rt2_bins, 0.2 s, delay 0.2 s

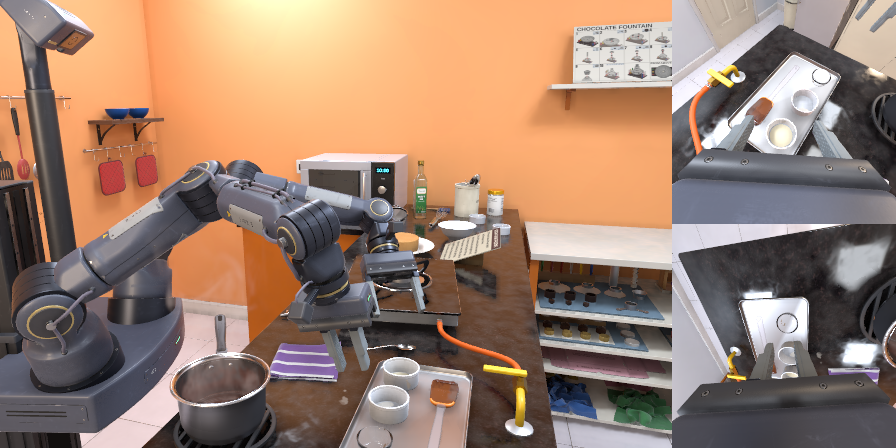R 597 -309 1048, 26 11 -96, -94 27 -22, 28. L 688 -48 1021, 19 -68 -71, -97 -26 -1, 86. Base. Camera 608 -990 1430, -5 97 -24, 100 4 -1

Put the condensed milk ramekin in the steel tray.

0 128 128 128 128 128 128 190 128 128 128 128 128 128 57 128 128 128
